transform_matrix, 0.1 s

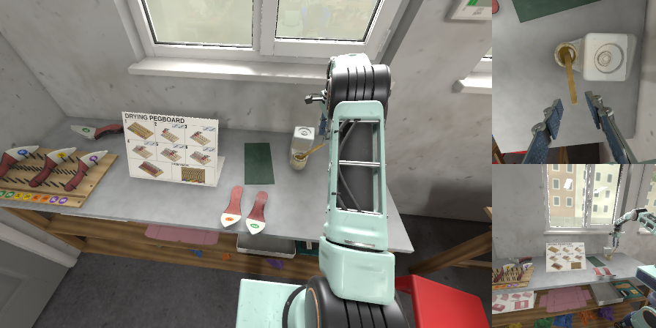R 684 -120 201, 1 -11 -99, 99 13 0, 46. Base. Head 6 49. Camera -2 143 762, 66 7 -75, 10 -99 0
matrix: -0.131 0.991 0.012 0.684 0.985 0.132 -0.112 -0.120 -0.112 -0.002 -0.994 0.201; gripper: 0.046
base: 0.000 0.000 0.000
head: 0.101 0.852

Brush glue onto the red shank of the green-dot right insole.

matrix: -0.132 0.991 -0.007 0.686 0.987 0.132 0.087 -0.134 0.087 0.004 -0.996 0.201
head: 0.098 0.850
